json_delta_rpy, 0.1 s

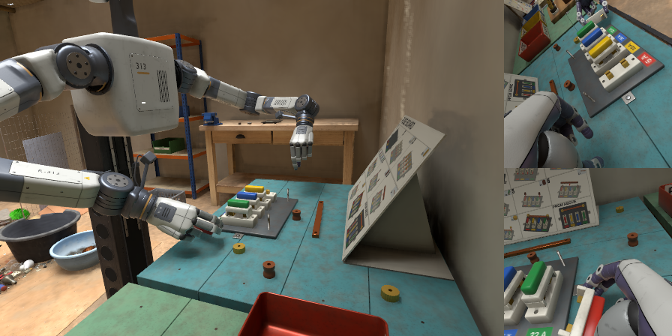R 378 -160 842, 17 76 -63, 97 -22 0, 60, tips 14 9 124, 24 84 125, 6 84 125, -9 40 58, -21 40 53. L 509 243 898, 0 0 -100, -3 100 0, 13, tips 15 -27 125, 15 -67 125, 6 -43 74, -10 -40 66, -21 -39 60. Base. Camera 734 -684 1138, -38 89 -25, 92 38 -5

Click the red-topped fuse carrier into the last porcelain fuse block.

{"right": {"position": {"x": 4.2, "y": -5.8, "z": 0.6}, "rotation": {"roll": -6.0, "pitch": 1.0, "yaw": 1.1}, "grip": 0.47, "thumb": {"thumb_x": 1.1, "thumb_y": 0.1, "thumb_z": -0.1}}}
